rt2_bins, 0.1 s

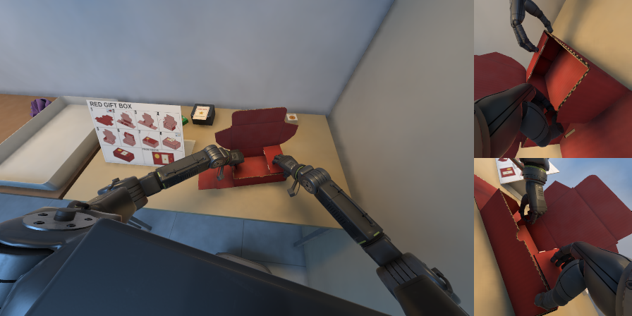R 540 -53 862, 33 12 -94, 59 75 31, 60, tips 13 2 104, 18 74 105, 3 75 105, -10 76 102, -24 78 91. L 542 146 820, 33 17 -93, -53 84 -4, 0, tips 17 -31 91, 16 -42 92, 6 -39 51, -9 -36 47, -18 -35 43. Base. Head 16 54. Camera 122 20 1473, 56 16 -81, 28 -96 0

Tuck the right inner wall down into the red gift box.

0 128 128 127 122 135 138 67 128 128 128 128 128 128 128 128 128 128 128 128 128 128 128 128 128 128 128 128 128 255 127 128 129 128 128 127 128 128 128 128 128 128 128 128 128 128 128 128 128 128
